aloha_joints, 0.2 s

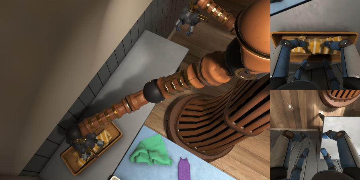R joints 2 -15 13 113 5 -94 -59, 434 -353 138, 9 0 -100, 71 70 6, 70, tips 0 -45 179, 45 0 179, 0 45 179, -45 0 179. L joints 7 31 57 65 -26 -84 -120, 568 639 108, 0 1 -100, -45 89 0, 90, tips 0 55 179, 55 -1 179, 0 -55 179, -55 0 179. Torso joints 642. Base. Camera 165 658 1347, 26 -32 -91, -86 -50 -6
[0.124, 0.545, 0.986, 1.143, -0.447, -1.466, -2.095, 0.46, 0.000, 0.055, 0.179, 0.055, -0.001, 0.179, 0.000, -0.055, 0.179, -0.055, 0.000, 0.179, 0.034, -0.258, 0.234, 1.980, 0.082, -1.639, -1.027, 0.36, 0.000, -0.045, 0.179, 0.045, 0.000, 0.179, 0.000, 0.045, 0.179, -0.045, 0.000, 0.179, 0.642, 0.000, 0.000, 0.000]

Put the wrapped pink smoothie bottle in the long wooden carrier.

[0.090, 0.535, 1.006, 1.274, -0.444, -1.579, -2.136, 0.46, 0.000, 0.055, 0.179, 0.055, 0.000, 0.179, 0.000, -0.055, 0.179, -0.055, 0.000, 0.179, 0.034, -0.258, 0.234, 1.978, 0.083, -1.636, -1.027, 0.36, 0.000, -0.045, 0.179, 0.045, 0.000, 0.178, 0.000, 0.045, 0.179, -0.044, 0.000, 0.179, 0.643, 0.000, 0.000, 0.000]
